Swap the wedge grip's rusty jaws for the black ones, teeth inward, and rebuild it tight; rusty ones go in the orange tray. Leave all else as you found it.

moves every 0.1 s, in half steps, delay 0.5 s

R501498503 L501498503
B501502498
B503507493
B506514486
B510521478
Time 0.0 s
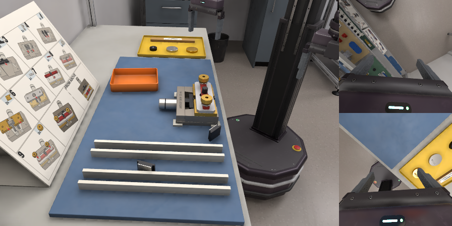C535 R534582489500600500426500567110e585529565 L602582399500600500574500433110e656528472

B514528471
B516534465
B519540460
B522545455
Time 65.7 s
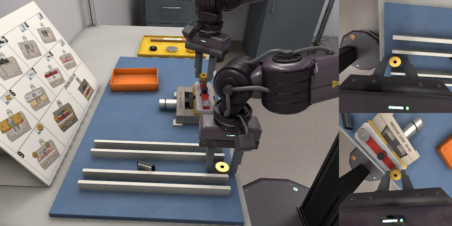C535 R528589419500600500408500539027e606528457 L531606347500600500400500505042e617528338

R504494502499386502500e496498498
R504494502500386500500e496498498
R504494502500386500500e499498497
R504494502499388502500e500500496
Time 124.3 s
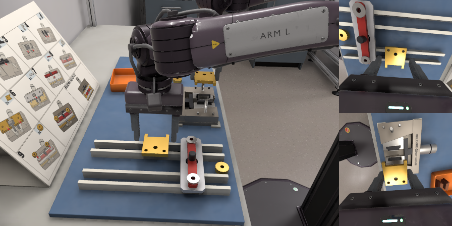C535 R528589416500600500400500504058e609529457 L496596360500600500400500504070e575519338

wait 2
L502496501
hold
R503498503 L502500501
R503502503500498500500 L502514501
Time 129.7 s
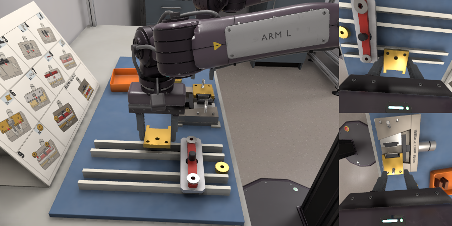C535 R525588421500600500400500503042e608529456 L499594364500600501400500503058e579521341

R479534534 L565486573
R492524514 L546502550
L527516524
R501500498 L512518507
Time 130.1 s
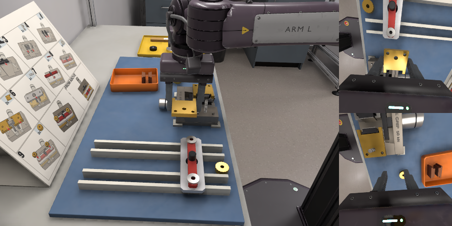C535 R514593437500600500400500504042e603528458 L514587381500600500400500503058e590526349

L504508502
L502500501
hold
hold
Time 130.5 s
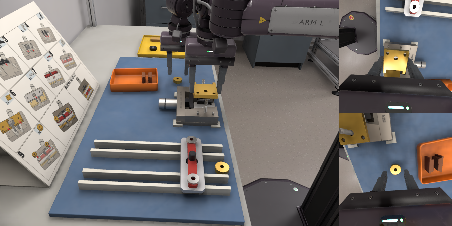C535 R510599445500600499400500505042e597527460 L527587394500600500400500503058e600528354

hold
hold
R502498496 L502498496
hold
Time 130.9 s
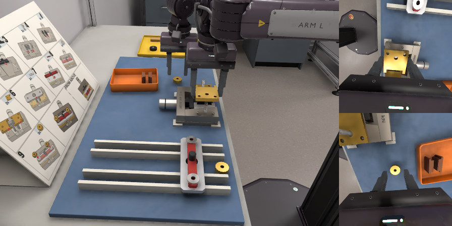C535 R510600444500600500400500505042e597527460 L527588395500600500400500503058e599528353

L503498499
hold
hold
R503516499 L501502498
R503532499501502498500 L502508496499500502500
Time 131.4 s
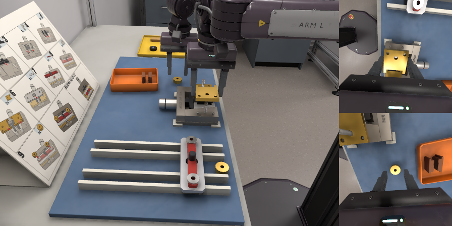C535 R510599444500600500400500505042e597527460 L527588394500600500400500503058e599528353

R503532499e489498495 L502512496
R503522499e493498495 L501512498
R504510500 L503516499
L504522502
L502524501
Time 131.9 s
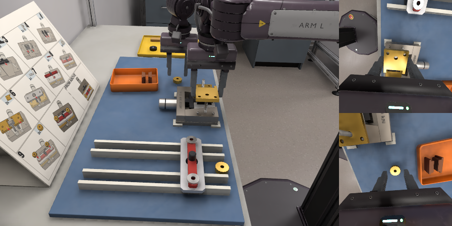C535 R510602444500600500400500505042e596526461 L527589394500600500400500503058e599528351

L503524499
L501520498
L503514499
L503506499
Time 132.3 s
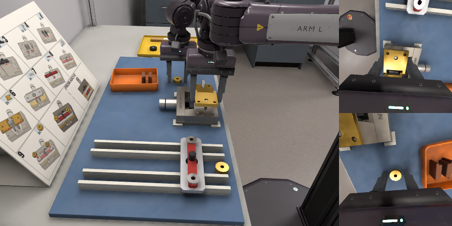C535 R510606444501600500400501506042e596526460 L527593394500600500400500503058e597528348

hold
R503498499500500500460
R503500499500500500460
R503498499502500501460
